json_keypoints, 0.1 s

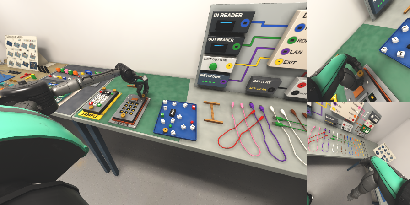R 289 -398 363, -1 1 -100, 94 -34 -1, 96, tips 15 -12 123, 21 106 124, 4 106 125, -13 107 122, -28 104 102. L 571 443 56, -1 -1 -100, -100 -4 1, 26, tips 14 -27 123, 24 -67 125, 6 -68 125, -10 -43 56, -22 -42 51. Base. Camera 97 47 505, 64 43 -64, 54 -84 -3
{"right": {"points": [289.8, -398.6, 482.6, 234.0, -378.3, 363.2, 343.2, -417.3, 361.9], "thumb": [15.0, -12.0, 123.1], "index": [21.1, 105.7, 124.2], "middle": [4.0, 106.3, 125.3], "ring": [-12.5, 106.7, 121.6], "little": [-28.1, 104.4, 102.2]}, "left": {"points": [572.2, 444.7, 176.3, 548.3, 442.4, 56.5, 593.8, 444.3, 56.1], "thumb": [13.6, -26.7, 123.5], "index": [23.9, -67.0, 125.2], "middle": [5.7, -67.5, 125.3], "ring": [-9.7, -43.0, 56.0], "little": [-22.0, -41.7, 50.7]}, "base": [0.0, 0.0, 0.000]}

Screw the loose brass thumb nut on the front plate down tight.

{"right": {"points": [289.9, -398.8, 482.4, 234.1, -378.5, 363.1, 343.3, -417.5, 361.8]}, "left": {"points": [571.8, 445.0, 176.0, 550.0, 433.2, 56.2, 592.5, 453.4, 55.8], "thumb": [14.5, -25.7, 124.2], "index": [23.9, -68.1, 125.2], "middle": [5.7, -67.6, 125.2], "ring": [-9.7, -41.0, 60.0], "little": [-21.0, -38.7, 55.7]}, "base": [-0.1, 0.0, 0.000]}
